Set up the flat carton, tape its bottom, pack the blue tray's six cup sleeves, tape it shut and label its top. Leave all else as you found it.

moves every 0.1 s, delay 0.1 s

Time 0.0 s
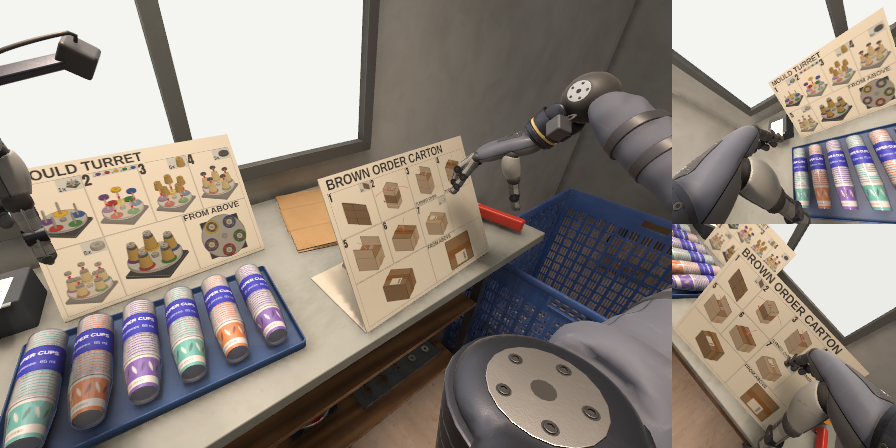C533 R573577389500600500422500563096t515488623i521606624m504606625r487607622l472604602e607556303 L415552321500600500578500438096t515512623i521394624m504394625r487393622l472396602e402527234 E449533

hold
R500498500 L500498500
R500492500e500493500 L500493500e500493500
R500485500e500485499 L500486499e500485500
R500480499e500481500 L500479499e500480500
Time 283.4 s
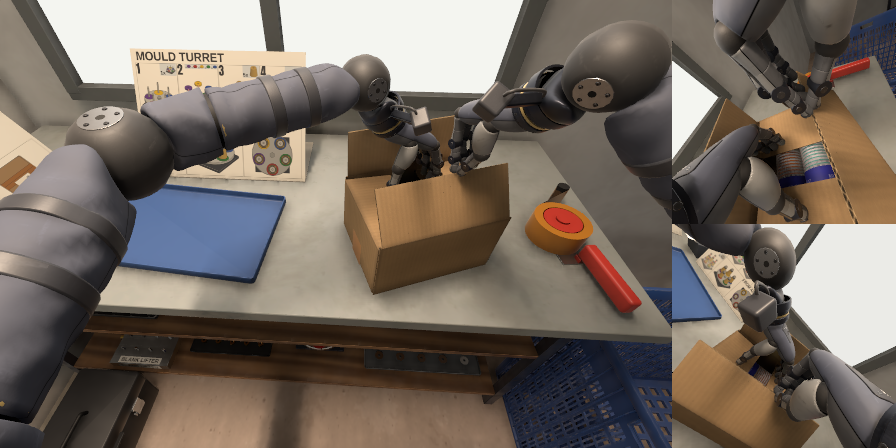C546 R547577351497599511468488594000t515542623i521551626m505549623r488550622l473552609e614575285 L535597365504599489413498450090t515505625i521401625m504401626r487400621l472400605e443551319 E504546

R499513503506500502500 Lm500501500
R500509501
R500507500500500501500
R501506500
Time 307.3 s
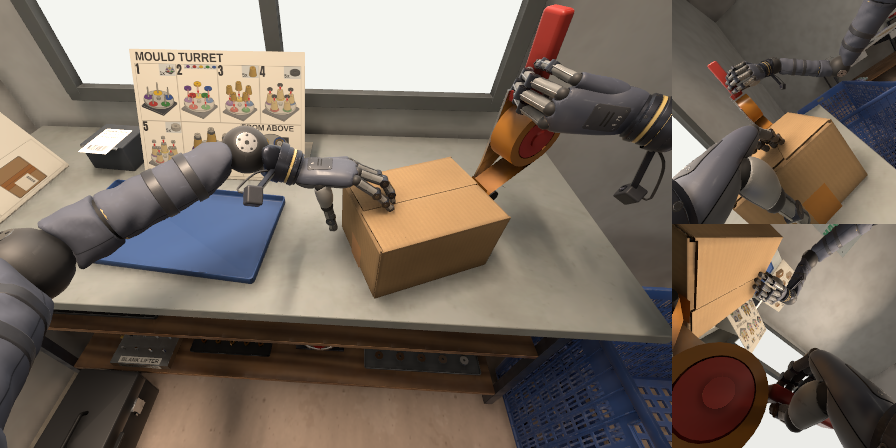C546 R571555369473499596404501473018t516526625i521557625m503560626r488561621l473560610e616598267 L510602350549587495413549499096t515511623i521400625m504396626r487395621l472397603e405582306 E504546

R476497492504499488500
R478498493503499489500t508535485m500496498
R478499493503499490500 Lm499504501
R479499493503499491500t507535486l496495499
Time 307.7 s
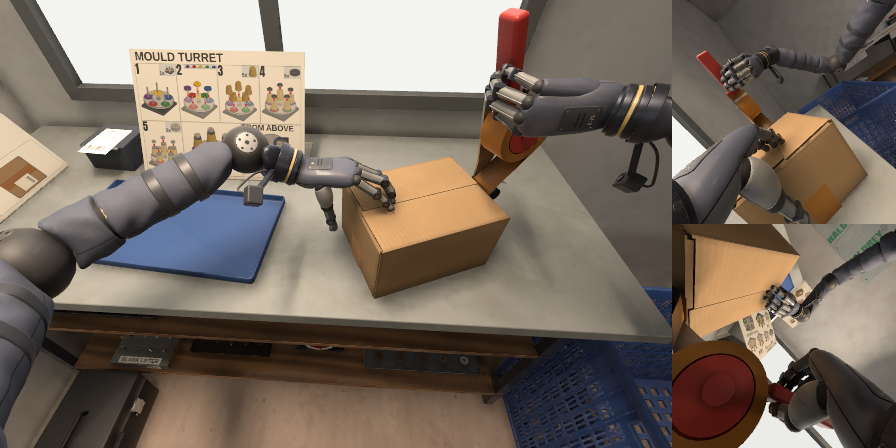C546 R561554365472498596407525474018t517527625i521558625m504560626r488561621l473560610e617594269 L510602350548587495413548499096t515511623i521400625m504396625r487395621l472397603e404582306 E504546

R479500493503499491500
R480501494503500491500t506535486
R482501495502500494500
R490499497500500502500
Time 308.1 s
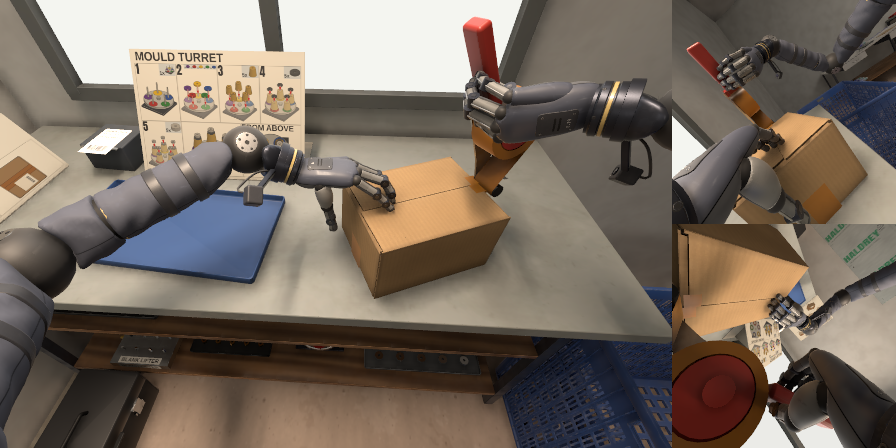C546 R553554362472497596412541475018t517527625i521558625m504561626r487561621l472560610e618591271 L510602350548587495413548499096t515511623i521400625m504396625r487395621l472397603e405581306 E504546

R496498499498500509500
R498497499496500512500l497495499
R495496498496500512500i500494498m500496499
R486498496497500509500i500495498e498503500
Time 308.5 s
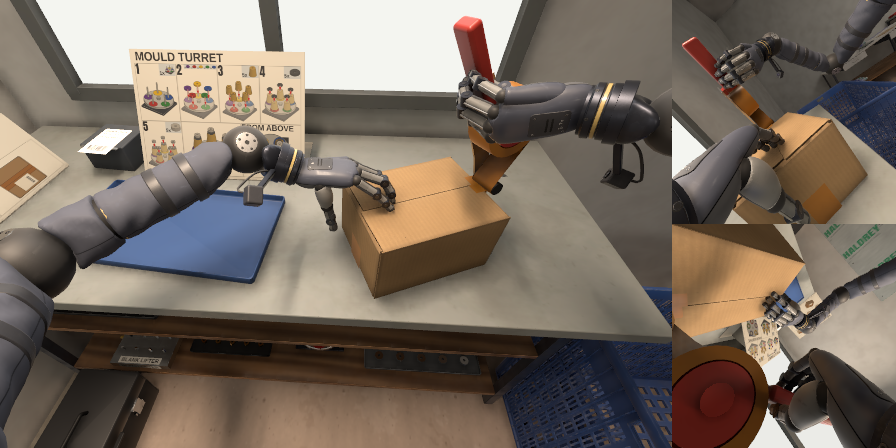C546 R551553361473496596410535476018t515526625i521557625m504560626r487562621l473562610e617592271 L510602350548587495412548499096t515511623i521400625m504396625r487395621l472397603e404581306 E504546

R477500493
R473503492l497492498
R474505493498499503500 Lm500505501
R477505494
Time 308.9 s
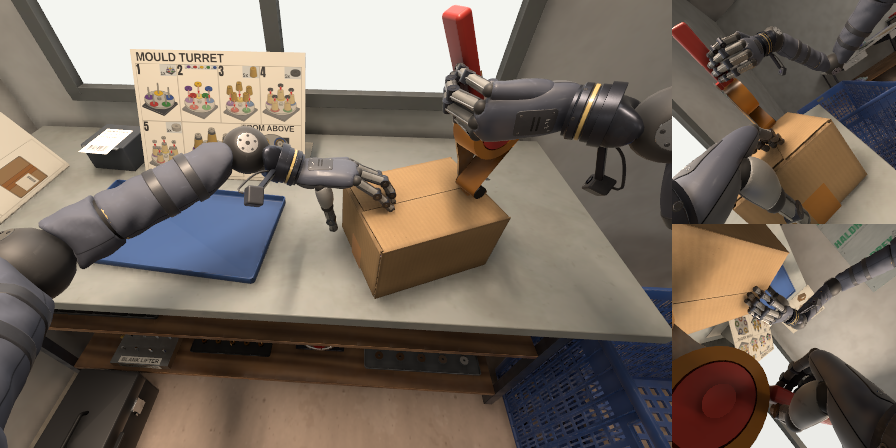C546 R543551359473495596408530476018t514526625i521557625m504561626r487563622l472562610e616593273 L510602350548587495412548499096t515511623i521399625m503395625r487395621l472397603e405582306 E504546

R481505495 Lm501505501
R488505498498500502500t510536485
hold
Rl499494498
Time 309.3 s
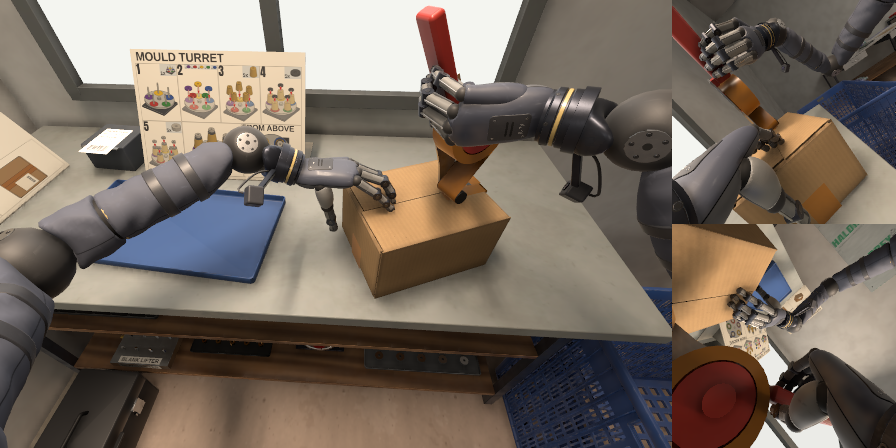C546 R536550356473495596407529475018t514526625i521557625m504561626r487562622l471561610e614593275 L510602350548587495412548499096t515511623i521399625m504395625r487395621l472397603e405582306 E504546

hold
Rl498493498 L499507501
Rl498492498 L498497503500501503500
L496487507500502503500
Ri500495499 L489485522499506503500i500508502m500502501
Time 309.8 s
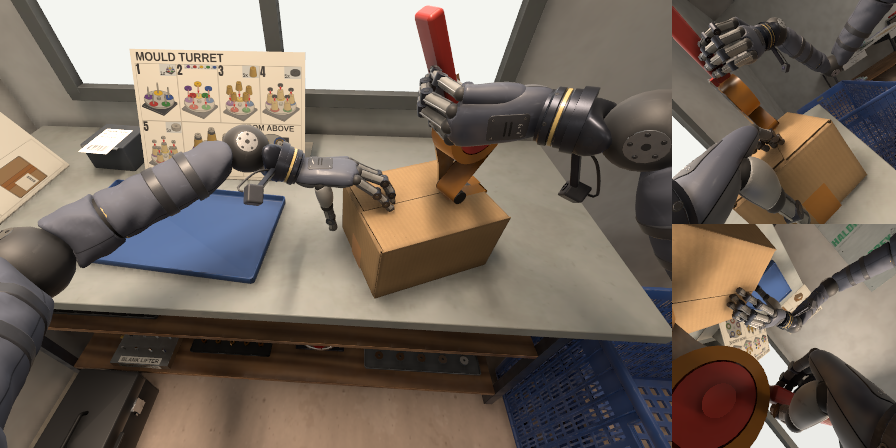C546 R535550356473495596407528475018t514526625i521557625m504561626r487562622l471561610e614593275 L510601350547588495412547499096t515511623i521402626m504398626r487395621l472397603e405581306 E504546

Rl499493498 L481489535499510503500i500495500m500497500e523486515
L480495538499510503500i500488498m500496499e528486516
L482500533499509502500i500489497e529488514
L489509520499506501500i500493498
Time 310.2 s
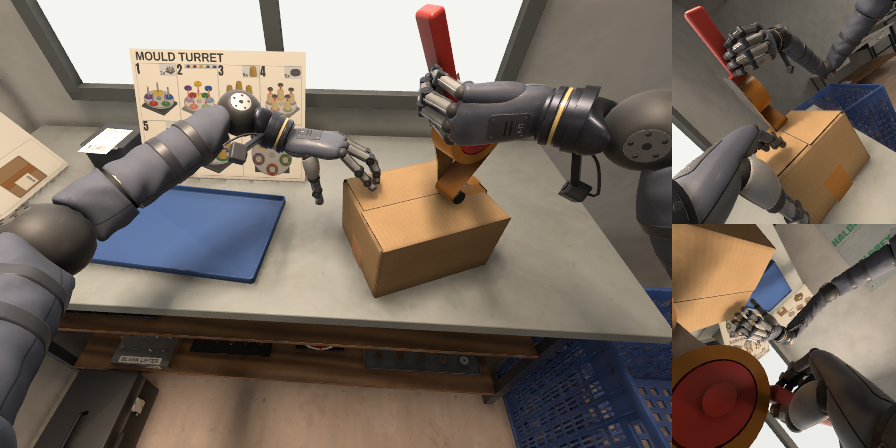C546 R535550356473495596407528475018t514526625i521558625m504561626r487562622l471561610e614593275 L502596362543589488411544509096t515511623i521403627m504397626r487395621l472397603e414575312 E504546

R498507500l500492498 L495516509
R489506498498499502500 L499519503500500501500
R479506495i499495498 L500516501
R474505493498499502500r500496499 L500513501
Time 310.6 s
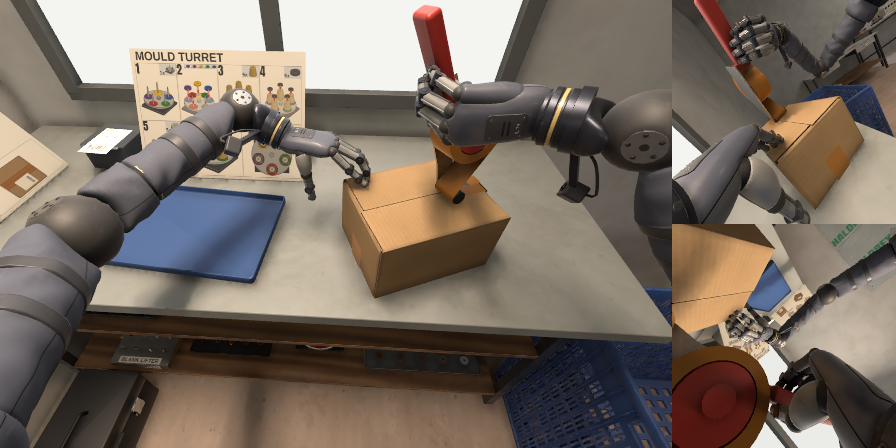C546 R534550355472495596407528475018t514526625i521557625m504561626r487562622l472562610e613593276 L499601367542590485411544514096t515511623i521396625m504395625r487395621l472397603e420576314 E504546

R474505493498499502500
R473506492498499502500 Li500502501m499505502
R471506492r501496499 Lm499506502r500502501
R469506491 Li500503501m499507502
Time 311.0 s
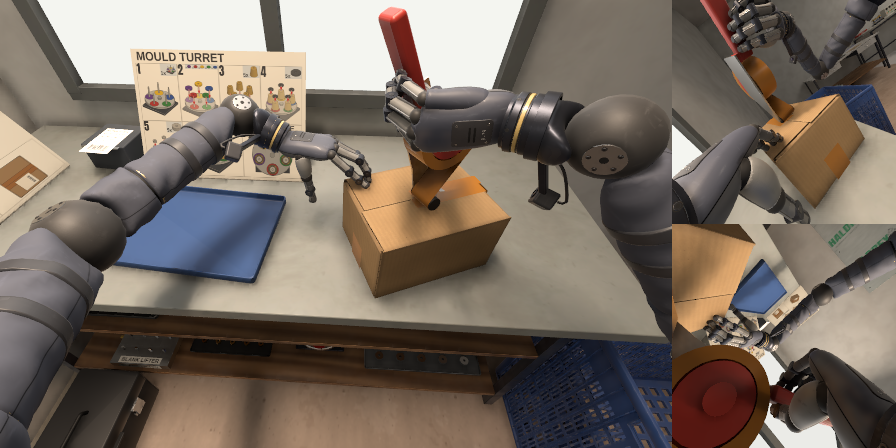C546 R522550351471495596408528474018t514526625i521558625m504561626r487562622l472561610e608594281 L499602368544589486412546514096t515511623i521394624m505391624r487394621l472397603e420577314 E504546

R469506491 Lm499508502
R469506491 Li500504501m499509503
R470506491 Lm499509503r500502500
R473506493e476508511 Li500504501m499510503r500502500
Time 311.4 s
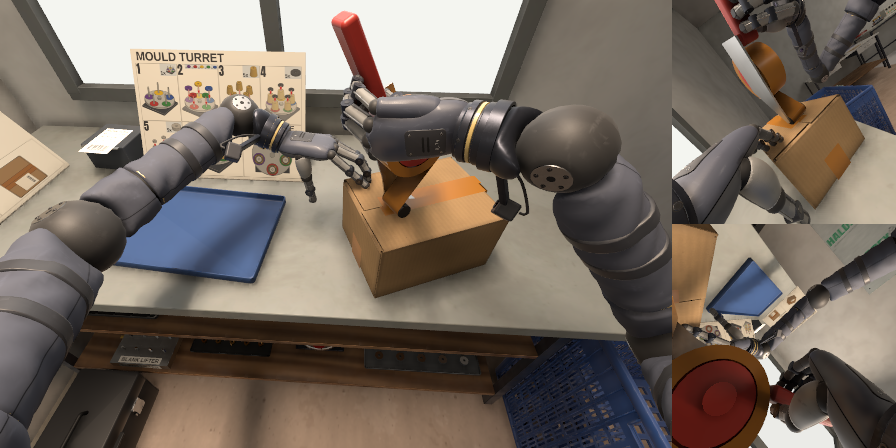C546 R509550347471495596408528474018t514526625i521558625m504561626r487562622l472561610e599596289 L499602368544589486412546514096t515511623i521395624m504392624r487394622l472397603e420577314 E504546

R479506495t510536485l500492498e479508508
R488506498e488506503 Lm499510502
Re496504499 Lm499511502
hold
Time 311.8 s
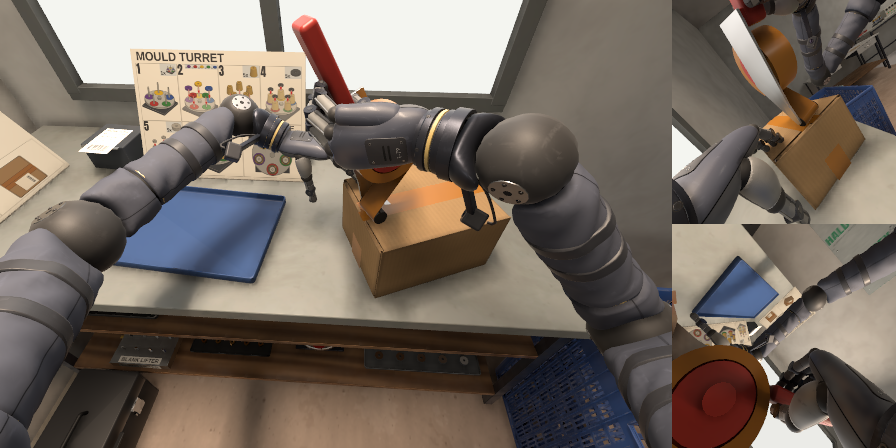C546 R500550343471495596408528473018t515526625i521558625m504561626r487562622l472561610e591597293 L500602368544588486412546514096t515511623i521396624m504393625r487396621l472397603e420577314 E504546

Li500503501m499512502
R498507502498500501500 L500510501i500503501
R490510499501500495500 Lm499512503
R480514496503500489500 Li500504501m499513503
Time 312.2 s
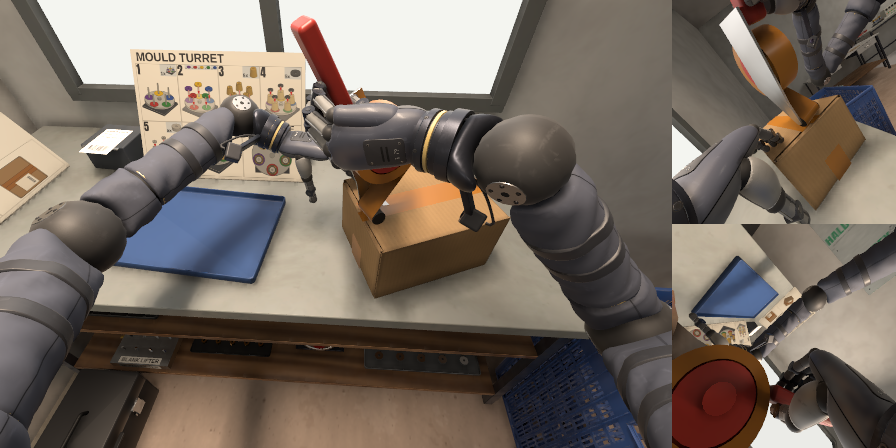C546 R500550343471495596408528473018t515526625i521558625m504561626r487562622l472561610e591597293 L499602368544588486412546514096t515511623i521396625m504393625r487396621l472397603e420577314 E504546

R474519495505501485500l501492498 Li500505501
R473522495506501482500 Li500505501m499514502r500499500
R474524494505500481500 Li500507502
R475526494505500480500 Li500507502
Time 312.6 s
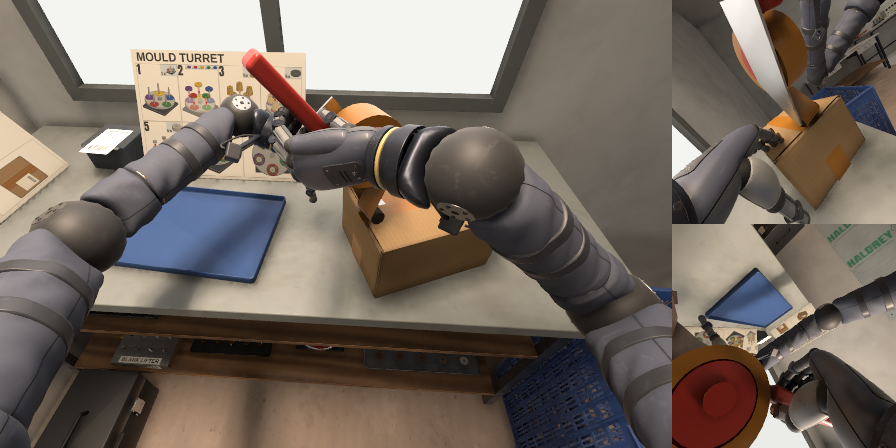C546 R490555340470493595417551478018t515526625i521558625m504561626r487562622l472561610e584592299 L500602368545588486413546514096t515511623i521397625m504393625r487396622l472397603e420577314 E504546

R477528495506500480500e476492511 Li500508502m499515502
R478529495506500480500 Li500509502
R480531495505501480500 Li500510502
R481532496506501480500 Li500510502m499515501
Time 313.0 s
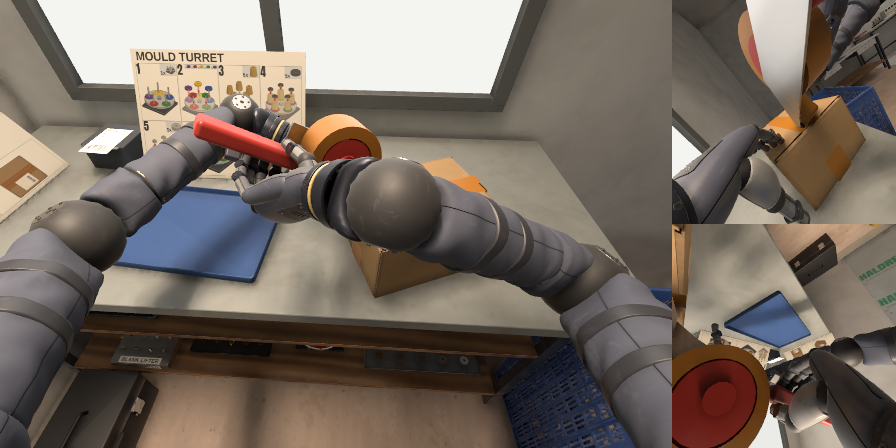C546 R479565336468493594438577485018t515526625i521558625m504561626r487562622l472561610e574586305 L500602368545588486413547514096t515511623i521399625m504394625r487395622l472397603e420577314 E504546

R483533496506500480500 Li500511502
R485533496506500480500m500495498
R487533497505500481500
R489533499505500482500r500497499
